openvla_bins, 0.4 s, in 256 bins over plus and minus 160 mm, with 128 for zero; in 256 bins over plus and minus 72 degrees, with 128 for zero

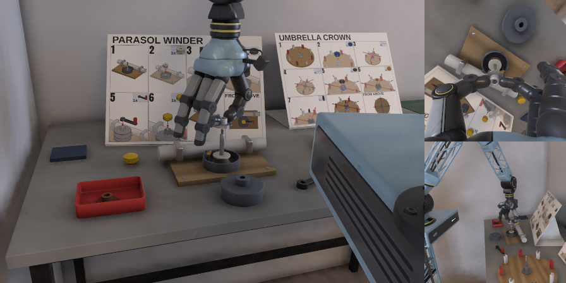R 21 -41 784, -2 93 36, -70 25 -67, 15, tips 0 -21 157, 30 95 176, 0 17 159, -30 95 176. Camera 1139, 2 -93 -36

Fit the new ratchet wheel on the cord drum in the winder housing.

128 133 129 128 128 128 1 128 128 128 128 128 128 128 128 128 128 128 128
